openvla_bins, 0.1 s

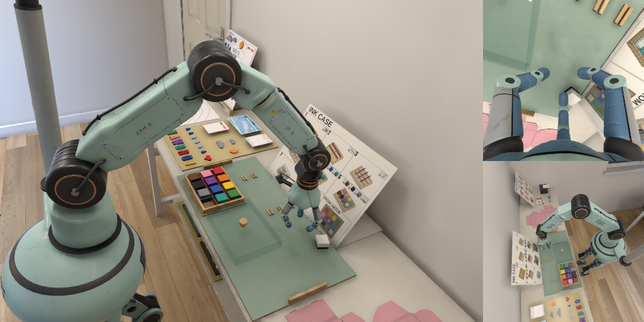R 174 182 1062, -4 80 60, 95 -15 27, 51, tips 0 -33 146, 29 17 147, -29 17 147. Base. Camera 836, 4 -81 -59

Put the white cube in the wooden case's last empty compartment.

146 135 121 128 127 128 91 128 128 128 128 128 128 128 128 128 128 128 128
